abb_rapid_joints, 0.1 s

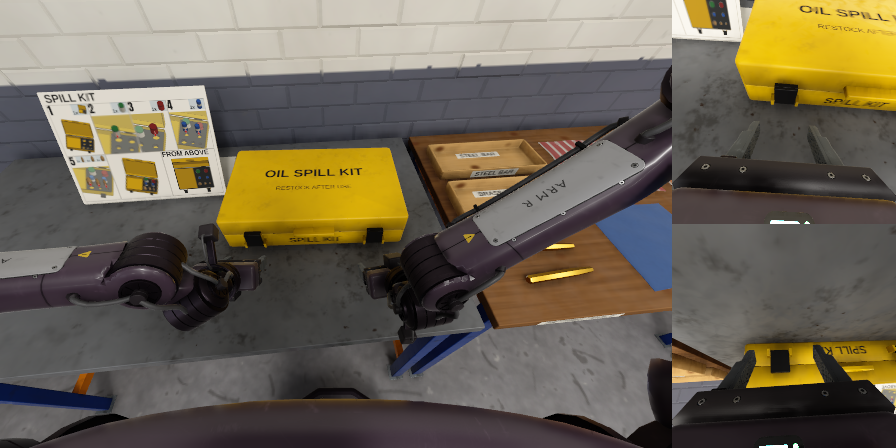R joints 116 23 -138 138 -48 -53 2, 418 -100 67, 69 13 -71, -18 98 0, 80. L joints 92 67 -115 142 -52 -60 -31, 421 201 78, 70 2 -71, 3 -100 0, 67. Torso joints 726. Base. Head 0 52. Camera 130 1 580, 62 0 -78, 0 -100 0
T_ROB_R: MoveAbsJ [115.7,22.6,-138.0,137.8,-48.3,-53.3,1.5], vmax, fine, tool0;
T_ROB_R: g_MoveTo 79.9;
T_ROB_L: MoveAbsJ [91.9,66.7,-115.2,142.1,-52.1,-59.8,-30.7], vmax, fine, tool0;
T_ROB_L: g_MoveTo 66.6;
Set_torso [725.5];
Set_base [0.0,0.0,0.0];
Set_head [0.0,51.5];

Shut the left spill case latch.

T_ROB_L: MoveAbsJ [91.4,66.7,-114.7,143.6,-54.7,-60.8,-28.1], vmax, fine, tool0;
T_ROB_L: g_MoveTo 66.4;
Set_base [-0.1,0.1,0.0];
